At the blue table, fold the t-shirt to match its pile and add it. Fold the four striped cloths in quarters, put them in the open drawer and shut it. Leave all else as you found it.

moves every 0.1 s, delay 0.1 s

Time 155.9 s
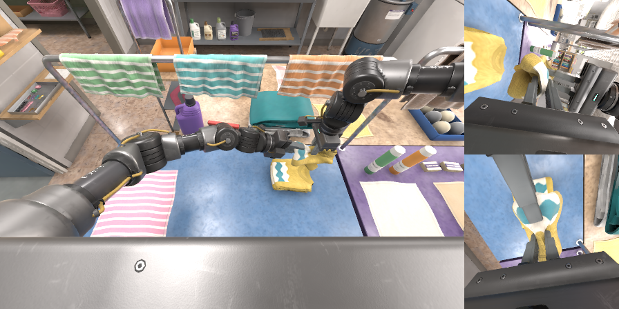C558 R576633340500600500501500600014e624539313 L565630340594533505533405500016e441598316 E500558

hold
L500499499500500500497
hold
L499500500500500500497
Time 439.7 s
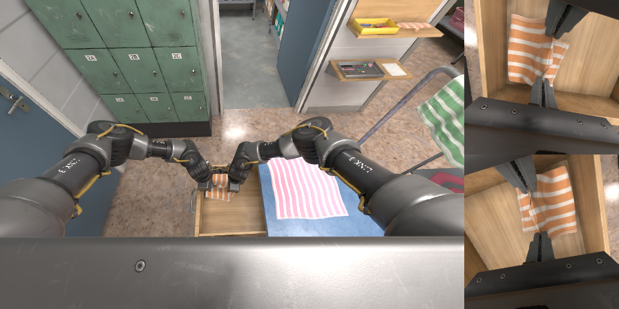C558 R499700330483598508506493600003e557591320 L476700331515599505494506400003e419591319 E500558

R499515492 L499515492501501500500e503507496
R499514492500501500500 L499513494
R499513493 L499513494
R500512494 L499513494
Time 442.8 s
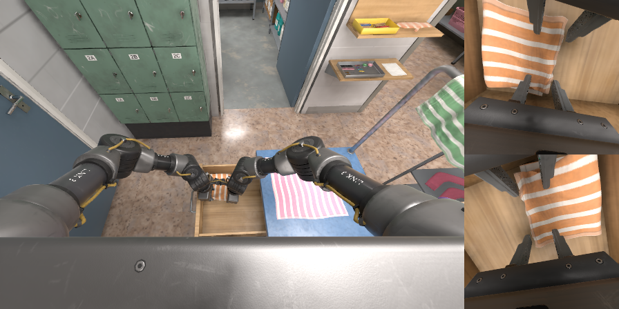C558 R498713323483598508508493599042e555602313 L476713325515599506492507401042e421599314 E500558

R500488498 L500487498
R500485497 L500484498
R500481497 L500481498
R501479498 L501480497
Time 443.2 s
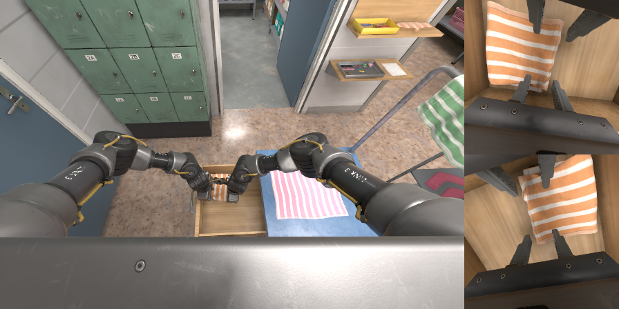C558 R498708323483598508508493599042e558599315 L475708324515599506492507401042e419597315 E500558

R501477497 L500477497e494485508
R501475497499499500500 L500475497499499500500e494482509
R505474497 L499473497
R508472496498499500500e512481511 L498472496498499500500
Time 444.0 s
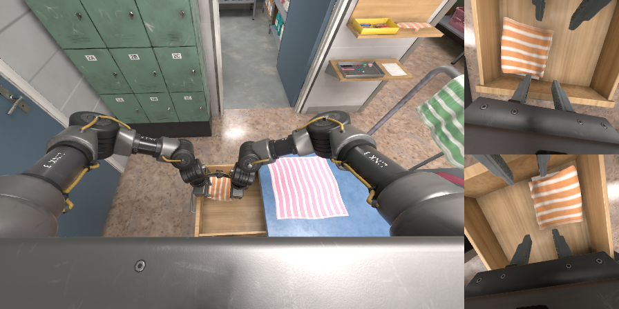C558 R502687320482598506506495600042e567586323 L474687321515599504494505400042e412584321 E500558

R517471497 L495471497499498500500
R518472498498499500500 L494472497498498500500
R520474498 L492473498
R521475499498498500500e520477505 L492475498498499500500
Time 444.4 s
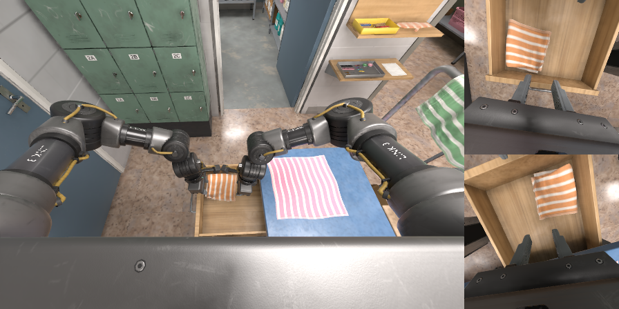C558 R509675319482598504504497600042e576578326 L472675320515599503497503400042e407577322 E500558

R522477499e520477504 L490477498
R522479499499499499500e521481502 L491479498498499500500
R521483499499499499500e520485500 L491482498
R518485500498499500500 L492485499499499500500
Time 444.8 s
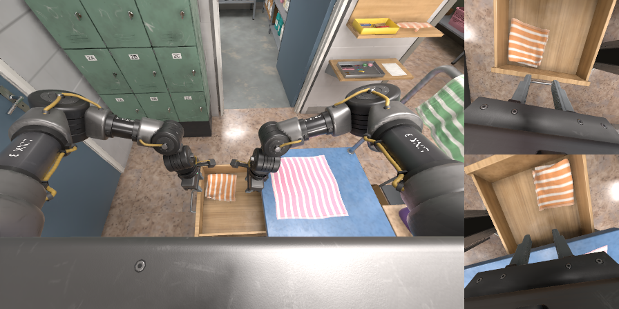C558 R518665318482598502502498600042e585570327 L468665320515599501498501400042e402570323 E500558

R515487500 L493488498
R512490500499499500500 L495490499499499500500
R507495500
L499498500
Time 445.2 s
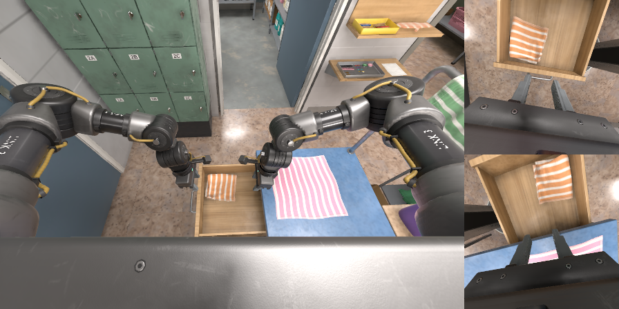C558 R524660319482598500501500600042e592565327 L465660319515599500499500400042e399566323 E500558

R500500500
R500500500
hold
R497501498500502499496 L498501500500502501497
R491502496500506498500 L494501501501505502500e500494502
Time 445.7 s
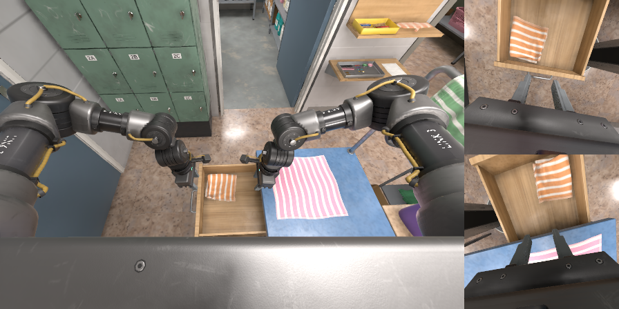C558 R525659319483598500501500600042e592565327 L465659319515599500499500400042e399565323 E500558

R484504493499509497496 L490502503501508502500
R479505491499511496496 L486502505501509503497
R475506489499511496500 L483504506501508503500
R471506488499510497500 L481504507501508503500
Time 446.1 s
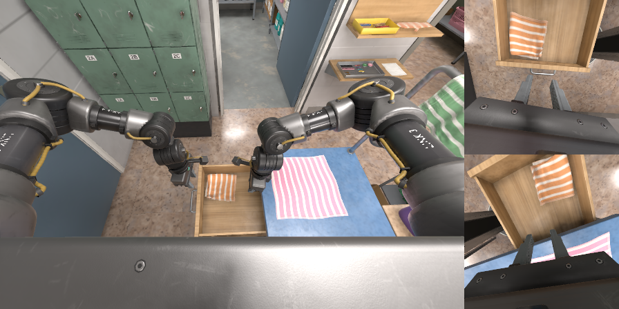C558 R518661316487599501514501599034e583567328 L461660321512599499488501401036e398563323 E500558

R469507486499510497500 L480504508501508503500
R468508485500510496500 L479504508501509503500
R467508485500510496500 L479504507500509503500
R468507485499510497500e456507495 L479504507500508503500
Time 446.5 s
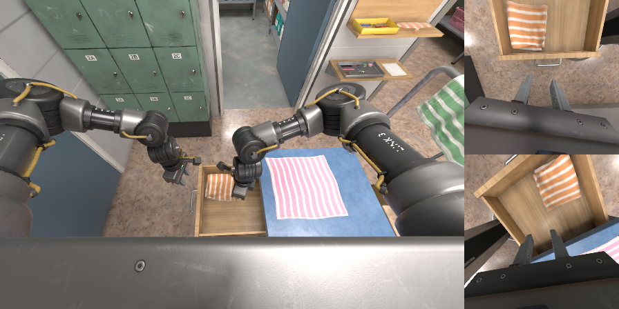C558 R505664310492600501528501596034e566571329 L452662324507600499476501403036e395562321 E500558

R470507487499511497500 L480504507501508503500
R473507488499511497500 L482504507501509504500
R478505489499510497500 L486503506501509504500
R482504491499510497500 L489502505501508503500
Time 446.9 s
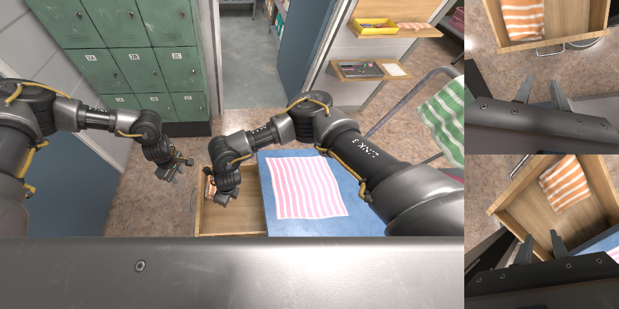C558 R494667305497600501542501591034e549575326 L445664327503600499464500407036e392561320 E500558

R488503494499508497500 L492501503501506502500
hold
L499500500500501501500
hold
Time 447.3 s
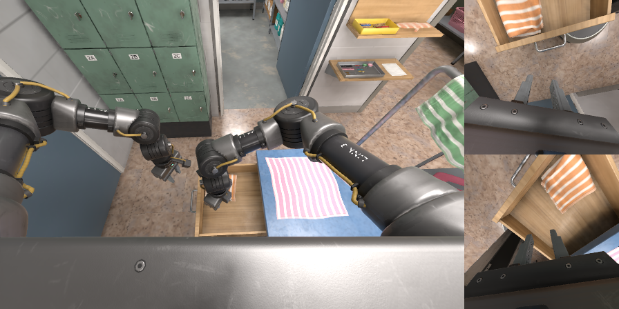C558 R490668303500600500550500586034e541576324 L442664328500600500458500409036e391561320 E500558

hold
R500500500
hold
B500500495
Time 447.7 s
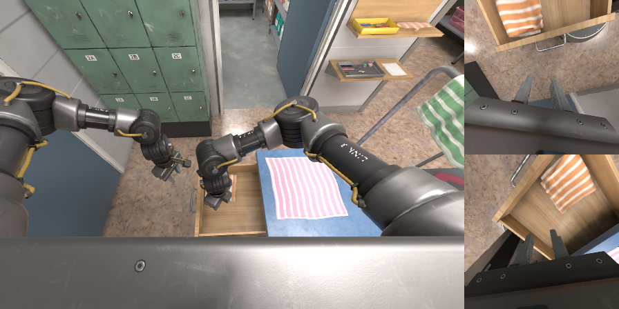C558 R489668303500600500550500587034e541576324 L442664328500600500458500409036e391561320 E500558

B500500486
B500500475
B500500465
L503500500 B500500455
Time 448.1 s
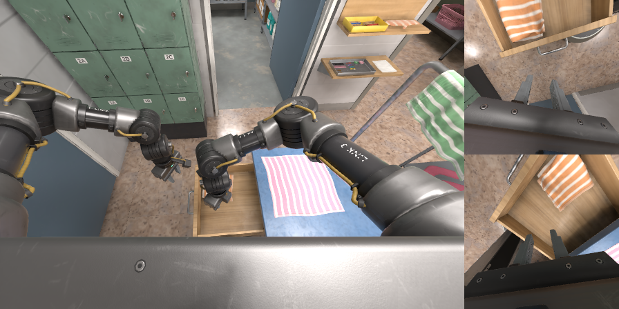C558 R490668303500600500550500587034e540576324 L442664328500600500458500409036e391561319 E500558

R502500500 L502500500500501500500 B500500448
L501500500 B500500440
B500500434
L501499500 B500500429
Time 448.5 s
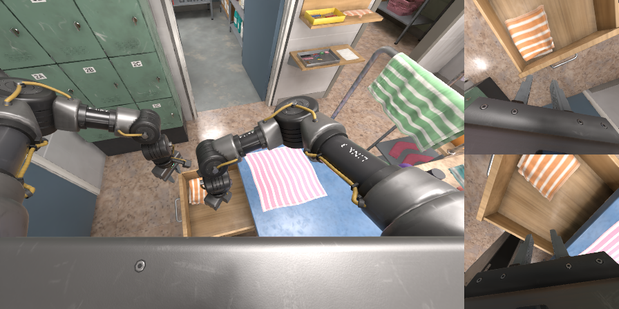C558 R490668303500600500550500587034e539576325 L442664328500600500457500410036e389561317 E500558

B500500425
B500500421
R501499500 L501500500 B500500420
B500500419
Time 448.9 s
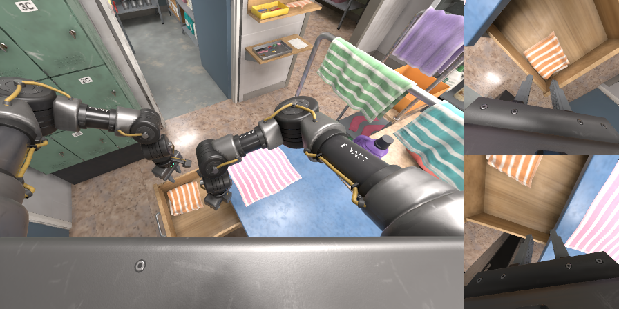C558 R490668303500600500550500587034e538576325 L442664328500600500457500410036e389561316 E500558

B500500421
B500500423
B500500427
B500500433
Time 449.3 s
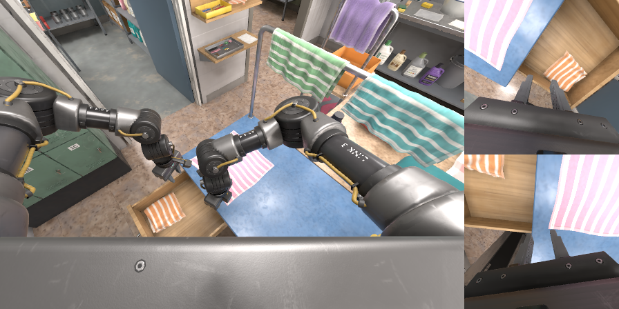C558 R490668303500600500550500587034e538576325 L442664328500600500457500410036e389561317 E500558

B500500438
B500500444
B500500452
L499500499 B500500462
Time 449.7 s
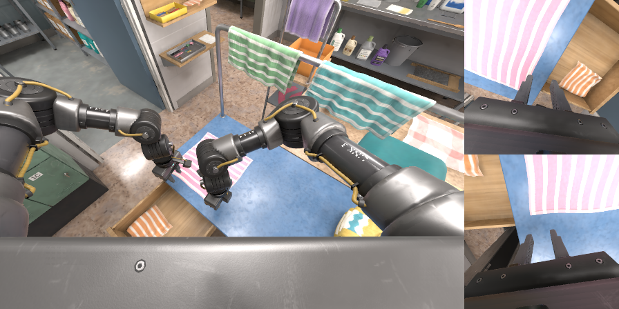C558 R490668303500600500550500587034e539576324 L442664328500600500457500410036e390561318 E500558

B500500472
R499500499 B500500482
B500500491
R498500500 L498500499
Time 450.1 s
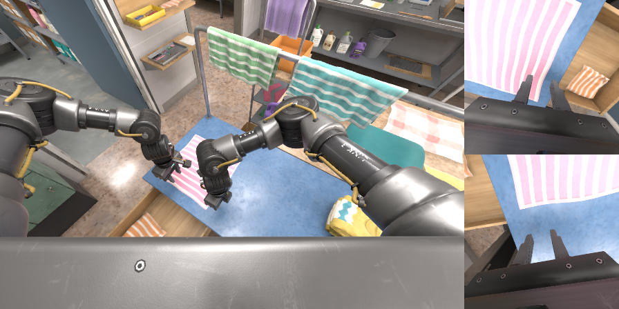C558 R489668303500600500550500587034e541576324 L442664328500600500457500410036e391561320 E500558

R499500500
hold
hold
hold
hold
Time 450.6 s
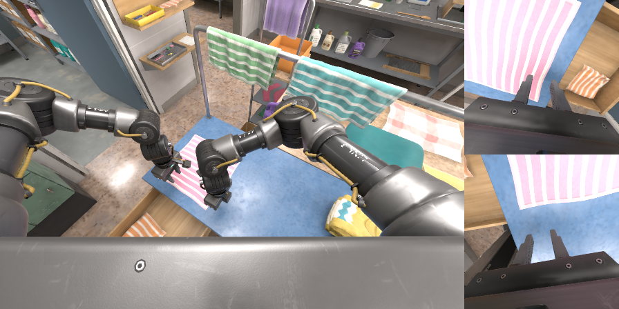C558 R489668303500600500550500587034e541576324 L442664328500600500457500410036e392561320 E500558

hold
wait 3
R496500500 L495500502500501500500
R491501501501501501500 L489501504500502500500
R487502501 L483502505500502500500
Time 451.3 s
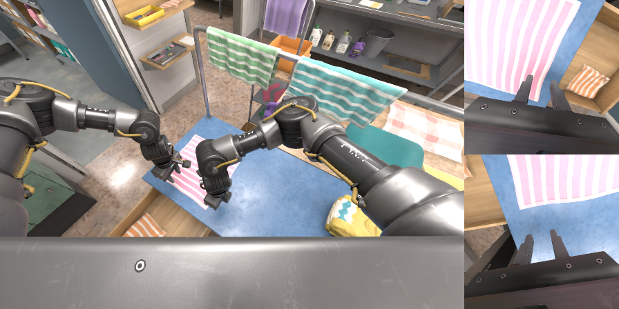C558 R489668303500600500550500587034e541576323 L441664328500600500457500410036e391561320 E500558

R485503501501501502500 L480504506500502500500
R484504501501501502500 L478505507501502500500
R483506501 L478507507501502500500
R483508501502501501500 L478509508500502500500
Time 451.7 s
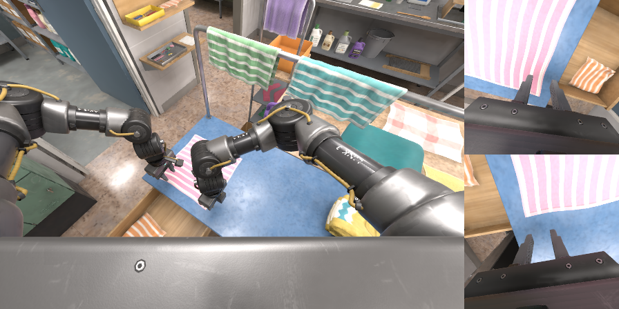C558 R483669303498600501551500586034e537578322 L434666330500600500454500411036e386561317 E500558

R484509501 L478510508500502500500
R485510501502501502500 L478512508500502500500
R486511501 L480514508501502500500
R488512501501501502500 L483515508501502499500
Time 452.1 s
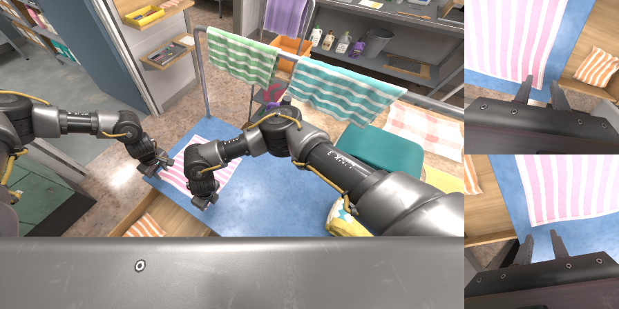C558 R476673304497600503552499585034e532580319 L424670334500600500451500413036e381562313 E500558

R490512501501501501500 L486515507501502500500
R492512500501501501500 L487515506500502500500
R494513500501501502500 L490516506500502500500e503505501
R496513501502501502500 L492516505500502500500e504506501
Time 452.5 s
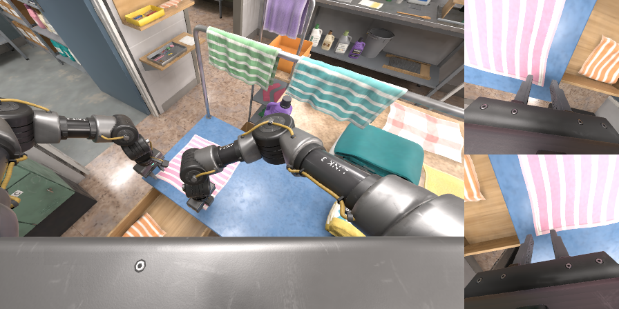C558 R472678304495600504554499584034e528583316 L418676337501600501449501414036e379565311 E500558

R497513501 L495515504501502500500
R497511501501501501500e502512494 L497514502501502500500
R498509500501501502500e505514495 L497512501500502500500
R500505499 L499507501500502500500
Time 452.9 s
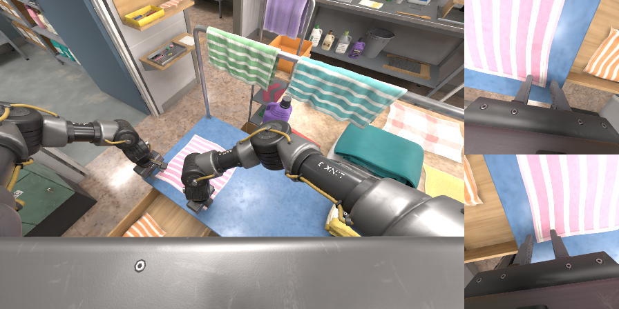C558 R470683304493600506555499584034e528587313 L415683338501600501446502416036e381569311 E500558

hold
R500500500
R500500500 L500499500
hold
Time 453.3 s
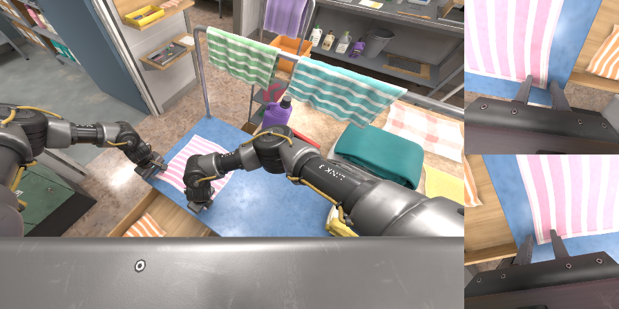C558 R470685304492599507555499583034e529589313 L415685339501600501445502417036e382570311 E500558

L500500500
R500502500 L500502500
R500503500 L500503500
R500503500 L500503500
